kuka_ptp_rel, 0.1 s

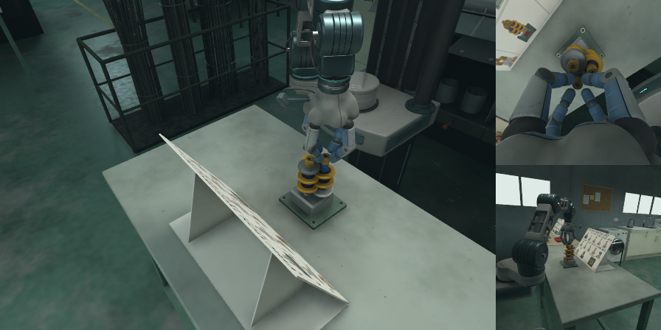R joints 57 -108 30 69 -1 82 -131, 431 215 1030, 0 0 -100, -100 -6 0, 23, tips 0 -21 157, 21 0 157, 0 21 157, -21 0 157. Torso joints 577. Base. Camera 894 598 1503, -41 -64 -65, -80 59 -6

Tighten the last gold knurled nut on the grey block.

PTP_REL {A1 -0.28, A2 0.72, A3 0.16, A4 -0.15, A5 -1.64, A6 0.44, A7 -0.19}
GRIP(23.4)
